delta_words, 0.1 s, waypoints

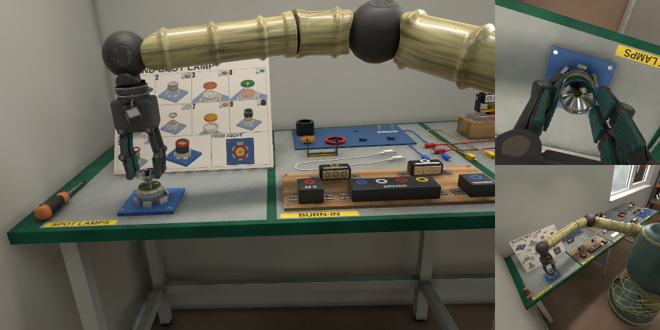R -234 281 768, 0 100 0, -100 0 7, 46. Base. Camera 367, -3 35 93, 100 7 0

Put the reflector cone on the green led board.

R down 2 tipaway 0 close 3 B500500500
